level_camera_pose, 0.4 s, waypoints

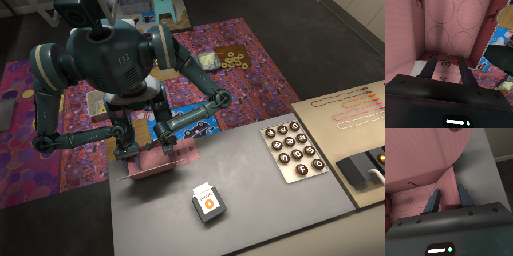R -313 901 267, 20 74 -64, -96 1 -29, 42. L -135 875 353, 1 100 0, -26 0 97, 54. Base. Camera 946, -2 88 48, 100 2 0
R422725317520574436404501471042 L466719338501600500474500597054 B500500500

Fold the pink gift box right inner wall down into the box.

R422729314521575437405501469041 L467722338500600502474498597057
